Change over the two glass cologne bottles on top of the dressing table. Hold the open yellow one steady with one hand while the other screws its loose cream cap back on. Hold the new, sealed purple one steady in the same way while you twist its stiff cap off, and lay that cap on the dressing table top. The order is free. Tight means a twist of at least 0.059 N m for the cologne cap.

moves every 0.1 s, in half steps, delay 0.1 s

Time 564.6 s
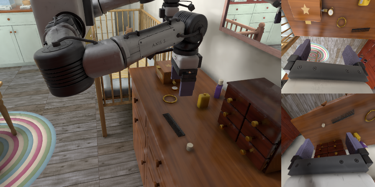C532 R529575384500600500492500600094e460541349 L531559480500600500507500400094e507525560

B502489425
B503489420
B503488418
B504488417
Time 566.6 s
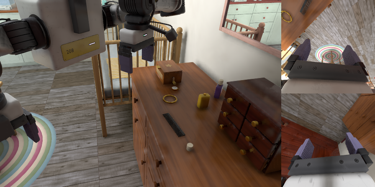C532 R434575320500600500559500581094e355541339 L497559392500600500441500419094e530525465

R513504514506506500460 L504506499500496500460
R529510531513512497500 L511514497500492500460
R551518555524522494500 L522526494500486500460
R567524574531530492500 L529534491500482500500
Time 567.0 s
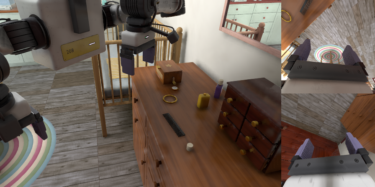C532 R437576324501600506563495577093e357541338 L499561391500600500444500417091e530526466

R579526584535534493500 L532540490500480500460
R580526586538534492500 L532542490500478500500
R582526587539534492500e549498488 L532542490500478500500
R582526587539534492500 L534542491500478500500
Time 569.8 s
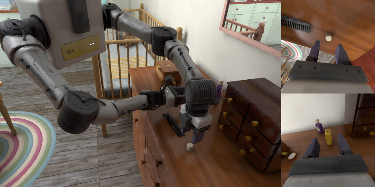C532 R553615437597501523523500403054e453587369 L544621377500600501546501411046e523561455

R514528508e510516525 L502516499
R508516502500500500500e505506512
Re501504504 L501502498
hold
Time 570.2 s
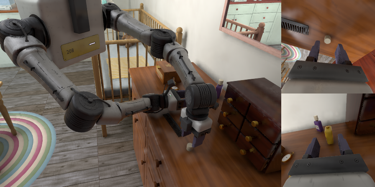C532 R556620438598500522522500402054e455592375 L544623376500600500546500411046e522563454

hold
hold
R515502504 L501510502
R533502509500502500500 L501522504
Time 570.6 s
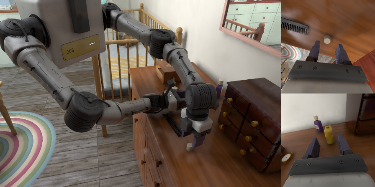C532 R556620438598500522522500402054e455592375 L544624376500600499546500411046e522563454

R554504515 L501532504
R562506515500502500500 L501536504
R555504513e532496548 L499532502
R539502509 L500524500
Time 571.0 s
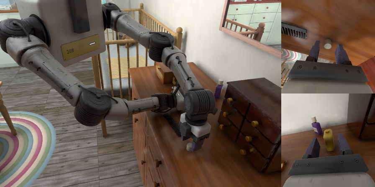C532 R568621441598500521521500402054e461593386 L544631377500600500546500411046e520567453

R524502504 L501514498
R512502501 L501510498
hold
R502500501 L498502499
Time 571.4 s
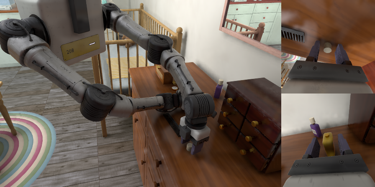C532 R571622442598500521521500402054e463592389 L545633377500600499546500411046e519568453

hold
hold
R500500500500502500469 L500500500502498501470
hold
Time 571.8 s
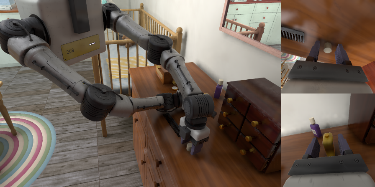C532 R571622442598500520520500402054e463592389 L545633377500600500547500412046e518569452

R500498500500500500500 L498500499500500500500
hold
hold
hold
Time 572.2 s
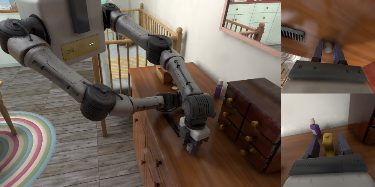C532 R572621442598500520520500402054e463592389 L544633377500600500547500412021e519569452

L500500500
hold
L502500501500500500495
L500500500
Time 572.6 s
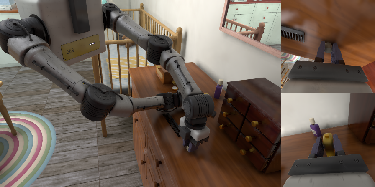C532 R571621442598500520520500402028e463592389 L544633377500600500547500412021e519569452

hold
hold
R500502500500500500494
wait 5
L499482504
L499464512500498500500e535470524
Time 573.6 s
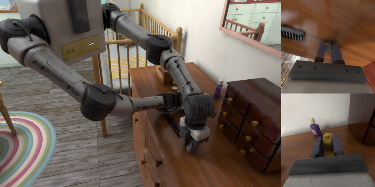C532 R571621442598500520520500402028e463592389 L544633377500600500547500412020e520568453

L495448534500492500500
L491444558500484500500
L485440577500478500500
L485438587502474501500
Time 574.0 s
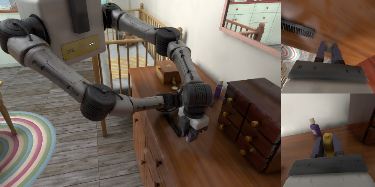C532 R571621442598500520520500402028e463592389 L543624383501600500552499414020e530561462

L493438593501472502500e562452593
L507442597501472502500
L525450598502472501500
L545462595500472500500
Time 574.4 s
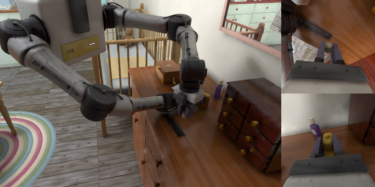C532 R571621442598500520520500402028e463593389 L542612402500600500567500426020e543552483

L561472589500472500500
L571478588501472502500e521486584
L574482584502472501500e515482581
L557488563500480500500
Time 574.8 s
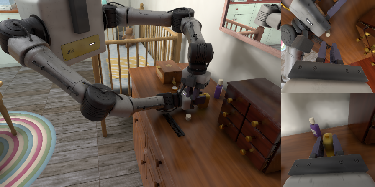C532 R571621442598500520520500402028e463592389 L553605421500600500580500440016e550548502

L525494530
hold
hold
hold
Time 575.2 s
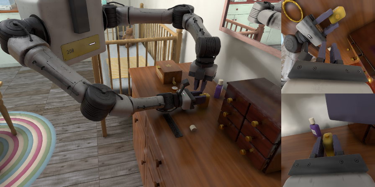C532 R572621442598500520520500402028e463593389 L561603429500600500585500448016e551547509

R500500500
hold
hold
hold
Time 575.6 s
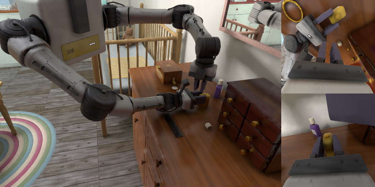C532 R572621442598500520520500402028e463592389 L561603429500600500585500448016e551547509

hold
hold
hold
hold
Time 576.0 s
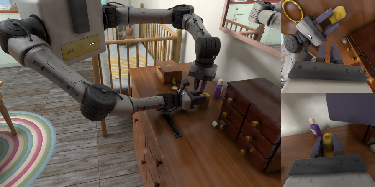C532 R572621442598500520520500402028e463593389 L561603429500600500585500448016e551547509

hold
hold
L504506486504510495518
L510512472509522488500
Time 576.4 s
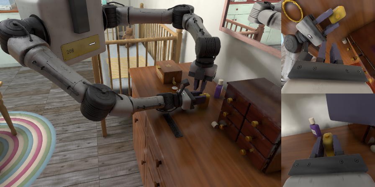C532 R572621442598500520520500402028e463592389 L561603429500600500585500447016e551547508

L519522447516536478500
L524530428521548468500
L526536418524558465500
L526540420526560466500
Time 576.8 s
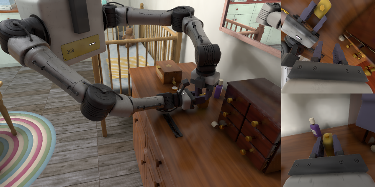C532 R572621442598500520520500402028e463593389 L565609417519598510566495425034e546548489

L523552438524558465500e463514413
L519562460522554466500
L517556482518540474500
L516544496511526482500
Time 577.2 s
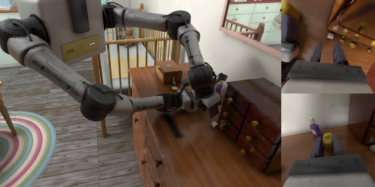C532 R572621442598500520520500402028e463592389 L569620406545588513531498405034e540552476

L512526501505514491500
L507516504
hold
hold
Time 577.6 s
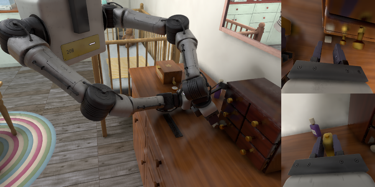C532 R572621442598500520520500402028e463592389 L571625406552585512523500403034e540554476

hold
L506510502
L512520501
L517530505
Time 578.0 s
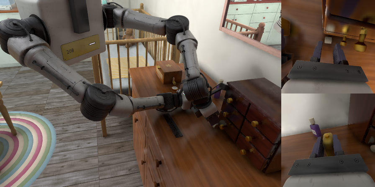C532 R572621442598500520520500402028e463592389 L572627406551585512523500403034e540556475

L520532503
L517530505
L512520503
L508512502
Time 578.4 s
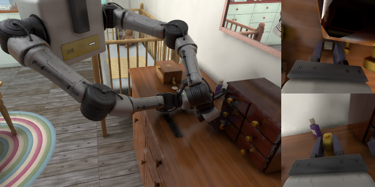C532 R572621442598500520520500402028e463592389 L576632407551585512523500403034e539560475

L504508501
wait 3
L500500500500500500484
hold
hold
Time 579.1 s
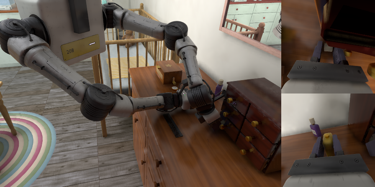C532 R572621442598500520520500402028e463592389 L576633407551585512523500403034e539561475

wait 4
L500500500500500500495
hold
hold
L491492495501502504500
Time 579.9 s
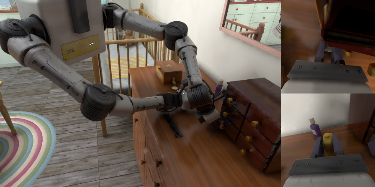C532 R572621442598500520520500402028e463592389 L576634407551585512523500403021e539561475

L478486490499502510500
L463488477495506528500e501488496
L452494464492512545500e497500495
L446494454491514558500
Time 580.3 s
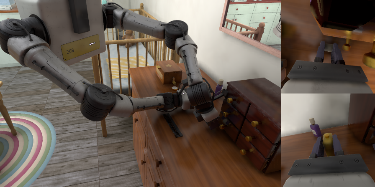C532 R572621442598500520520500402028e463592389 L572632405544589510521501402021e539559475

L444498454491514558500
L452502462494512546500
L462506471495508534500
L478510484497504518500
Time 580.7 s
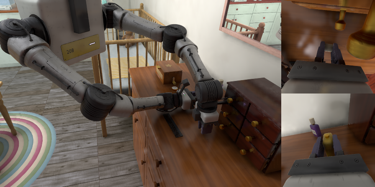C532 R572621442598500520520500402028e463592389 L560631395505600501510501400021e535565470

L488512492
L495510496
L498506499
hold
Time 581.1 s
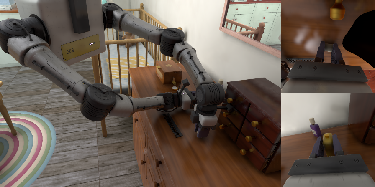C532 R572621442598500520520500402028e463592389 L558633393500600500509500400021e534566469

hold
hold
L500502500
L500504500
hold
L500504500
hold
hold
L500504500500500500525
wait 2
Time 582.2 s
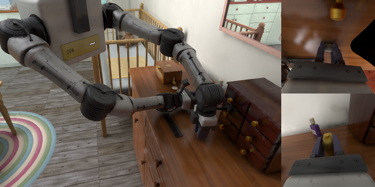C532 R572621442598500520520500402028e463592389 L558634394500600500509500400022e534566469

hold
hold
hold
hold
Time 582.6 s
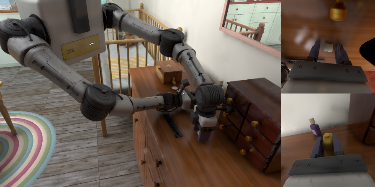C532 R572621442598500520520500402028e463592389 L558634394500600500509500400046e534567469

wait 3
L500500500500506500500
L499500502500518500500
L499502502500538500500
L499502504500558500500
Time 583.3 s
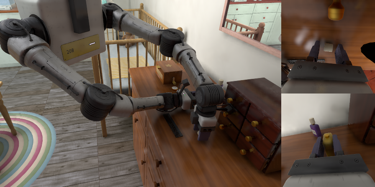C532 R572621442598500520520500402028e463592389 L558634394500600500500500400046e534567469

L498502506500572500500e506496508
L500502506500576500500
L500502506500576500500
L498504506500576500500
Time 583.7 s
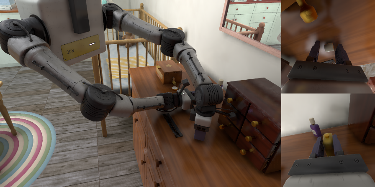C532 R572621442598500520520500402028e463593389 L558634395500600500452500413046e535567470

L498504506500578500500e504498507
L498502506502578501500
L499502504502576501500
L499504504500574500500
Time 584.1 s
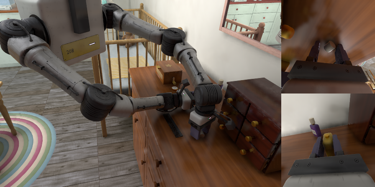C532 R572621442598500520520500402028e463593389 L558635396500600500416500445046e535566471

L500502506500562500500
L501500504500544500500
L499500502500526500500
hold
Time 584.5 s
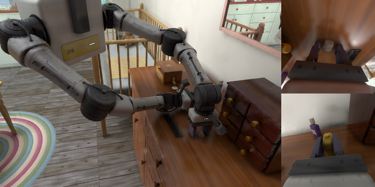C532 R572621442598500520520500402028e463593389 L558635397500600500401500486046e536567473

hold
hold
L500500500500500500470
hold
hold
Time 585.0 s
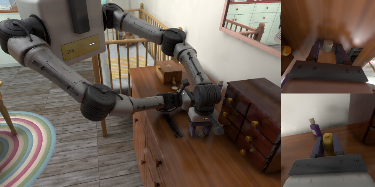C532 R572621442598500520520500402028e463593389 L557635397500600500400500491046e536567473

hold
hold
hold
hold
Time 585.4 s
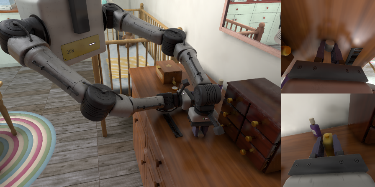C532 R572621442598500520520500402028e463593389 L557635397500600500400500491020e536567473

hold
L500500500500500500494
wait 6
L500482500e505482497
L500462500499506502500
L502444499499532502500
L502438501500558500500
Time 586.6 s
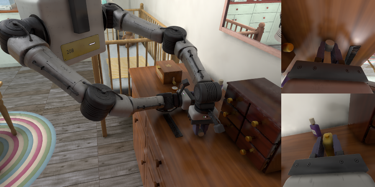C532 R572621442598500520520500402028e463592389 L557630397500600500400500495020e538563474

L500432500500574500500
L500430500500578500500
L500432500500578500500e509462506
L501432502500578500500e508458508
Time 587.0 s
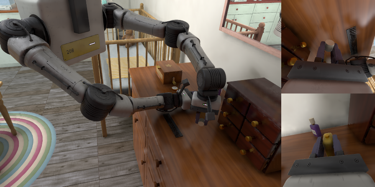C532 R572621442598500520520500402028e463592389 L557618397500600500408500540020e539558475

L503434511502578501500e509460513
L507438521502576501500e514462525
L511448534500578500500
L514458547500578500500
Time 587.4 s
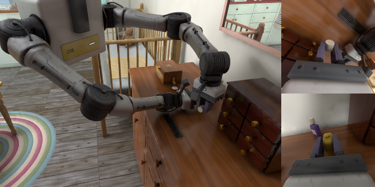C532 R572621442598500520520500402028e463593389 L558603400500600500449500586020e543548481

L515474558500578500500
L518486563500578500500
L521494562501572490500e521488566
L522498556498568477500e519482567
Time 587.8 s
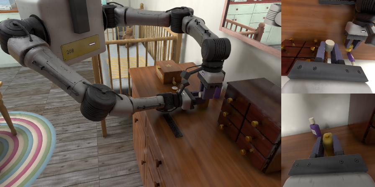C532 R571621442598500520520500402028e463593389 L562598412501600499502500600020e548546494

L522500548492562462500
L523500544485556455500
L522496539476554450500
L521496537471554453500
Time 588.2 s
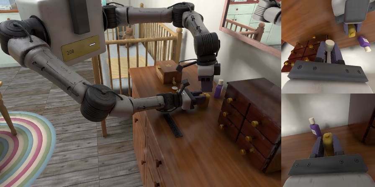C532 R571621442598500520520500402028e463593389 L566598421523597490540500592020e550543506

L519496536466552456500
L517494536463554459500
L515494535459554462500
L513496535455554467500
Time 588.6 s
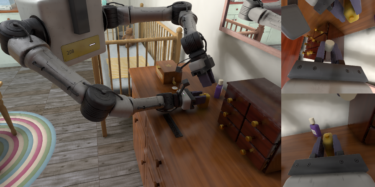C532 R571621442598500520520500402028e463593389 L570597428542579456572500569020e551546529

L511498534452554472500
L509500534449554476500
L506508531447554481500
L503516528445554487500
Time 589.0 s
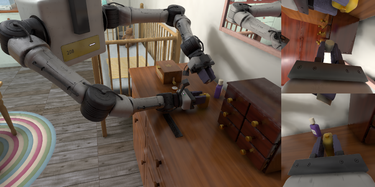C532 R571621442598500520520500402028e463593389 L572596436529545415595500532020e545556555

L501524521446552492500
L497528512449546497500
L495530503459530499500
L498528499471512500500
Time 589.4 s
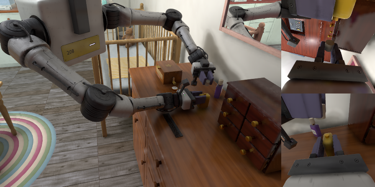C532 R572621442598500520520500402028e463593389 L572601440501514401600500501020e544562555

L499522498484502500500
L499514498
hold
hold
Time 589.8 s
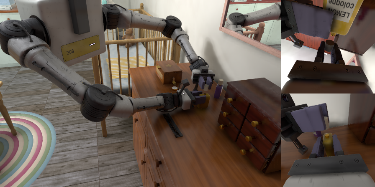C532 R572621442598500520520500402028e463593389 L572606440496500400600500496020e544570553

hold
L502506501
L504512501
L502518501
L500518500
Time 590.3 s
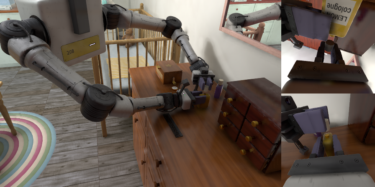C532 R572621442598500520520500402028e463593389 L572607440496500400600500496020e544571552

L500516500
L501512498
L501510498
hold
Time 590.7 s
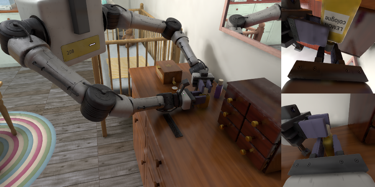C532 R571621442598500520520500402028e463593389 L573610440496500400600500496021e543572551

L500508500
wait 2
L500504500502500499526
L500502500
hold
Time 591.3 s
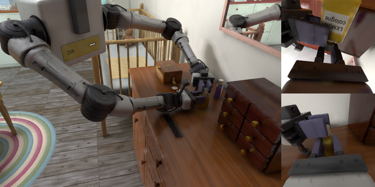C532 R572621442598500520520500402028e463593389 L573610440495500400600500495021e544572551

L500500500
L501494504506500500500
L501484511515496500500
L505484512531480500500
